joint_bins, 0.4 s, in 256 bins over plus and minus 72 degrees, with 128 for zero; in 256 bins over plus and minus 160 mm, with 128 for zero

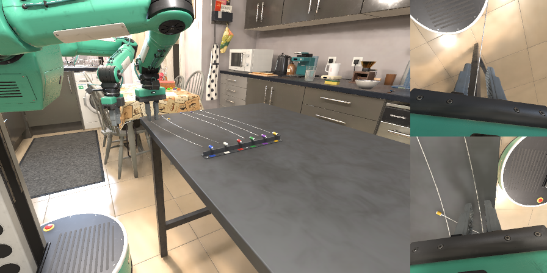R joints 101 17 -113 113 -89 68 168, 454 -5 875, 1 0 -100, -96 -28 0, 20. L joints 89 36 -116 142 68 -75 82, 309 130 829, 0 0 -100, 46 89 0, 26. Torso joints 599. Camera 340 -855 1124, 35 86 -37, 93 -37 2

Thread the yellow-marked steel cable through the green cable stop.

127 128 127 127 127 127 128 47 127 127 125 127 125 129 128 60 129
